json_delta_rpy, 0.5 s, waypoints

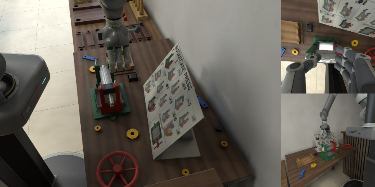R 371 309 240, 0 -2 -100, 36 -93 2, 44, tips 0 -34 176, 30 32 178, 0 33 178, -30 33 178. Base. Camera 532 -427 845, -6 68 -73, 100 9 0

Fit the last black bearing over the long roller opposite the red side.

{"arm": {"position": {"x": 34.9, "y": 128.9, "z": -135.5}, "rotation": {"roll": 1.1, "pitch": -0.2, "yaw": -4.2}, "thumb": {"thumb_x": 0.0, "thumb_y": -0.5, "thumb_z": 0.1}, "index": {"index_x": 0.0, "index_y": 0.4, "index_z": 0.1}, "middle": {"middle_x": 0.0, "middle_y": -0.5, "middle_z": 0.0}, "ring": {"ring_x": 0.0, "ring_y": 0.1, "ring_z": -0.1}}}
